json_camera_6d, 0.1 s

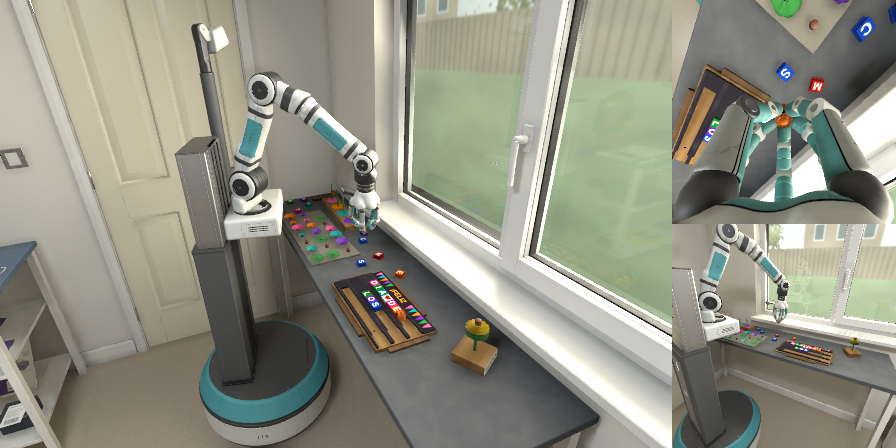R 103 9 1380, 2 86 51, 100 -5 4, 16, tips 0 -16 146, 15 -5 146, 9 13 146, -10 13 147, -16 -5 146. Base. Camera 776, -6 -90 -42
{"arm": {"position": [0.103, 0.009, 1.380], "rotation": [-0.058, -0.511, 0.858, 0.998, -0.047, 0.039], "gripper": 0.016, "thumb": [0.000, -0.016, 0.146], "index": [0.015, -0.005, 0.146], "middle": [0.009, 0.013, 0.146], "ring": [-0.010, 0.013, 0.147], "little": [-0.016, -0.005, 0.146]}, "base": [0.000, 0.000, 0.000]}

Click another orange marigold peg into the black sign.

{"arm": {"position": [0.107, 0.058, 1.322], "rotation": [-0.058, -0.502, 0.863, 0.998, -0.045, 0.040], "gripper": 0.002, "thumb": [0.000, 0.003, 0.134], "index": [-0.012, 0.004, 0.127], "middle": [-0.007, -0.010, 0.127], "ring": [0.007, -0.011, 0.126], "little": [0.010, 0.004, 0.127]}, "base": [0.000, 0.000, 0.000]}
